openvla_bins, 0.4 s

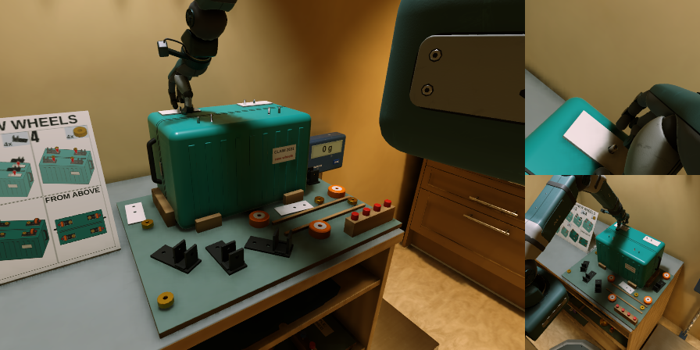R -205 -155 730, -11 92 38, -54 -37 75, 33, tips 15 14 108, 16 80 108, 6 44 72. Base. Camera 399, 1 -91 -41

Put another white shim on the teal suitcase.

128 126 126 128 128 128 101 128 127 128 128 128 128 128 128 129 128 128 128
